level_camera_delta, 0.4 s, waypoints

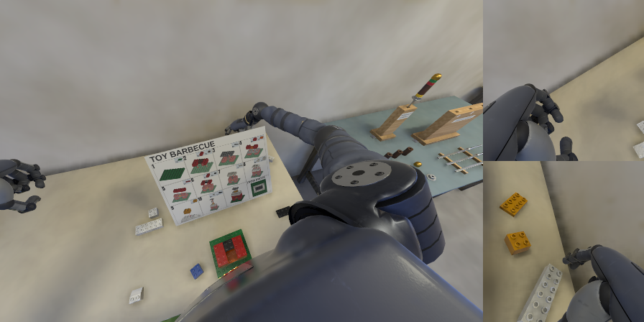R -22 615 608, -1 100 0, -93 -1 36, 96, tips 15 -12 123, 24 106 124, 7 106 125, -10 41 65, -21 39 60. L -445 332 155, 1 100 -1, 40 -1 -92, 12, tips 18 -28 106, 17 -66 108, 6 -44 74, -10 -40 66, -22 -39 59. Base. Head -37 53. Camera 663, 0 80 60, 100 0 0

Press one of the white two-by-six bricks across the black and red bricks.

R494500496500501500500t500501500i500500500m500500500r500500500l500500500 L500500500500500500501t500500500i500500500m500500500r500500500l500500500 B500500500 E501500
